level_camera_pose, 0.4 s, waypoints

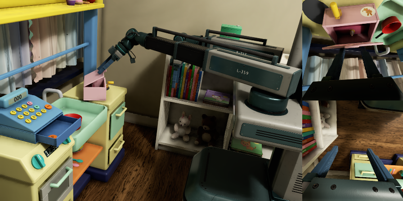R 181 512 1434, 0 100 0, -27 0 -96, 80. L -214 451 1353, -66 74 -13, 19 0 -98, 42. Camera 590, 4 40 92, 100 -10 0
R545628609500600500473500404080 L447613588434574487519500402042

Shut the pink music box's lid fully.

R545628608500600500473500404080 L448620589451587490519500402042
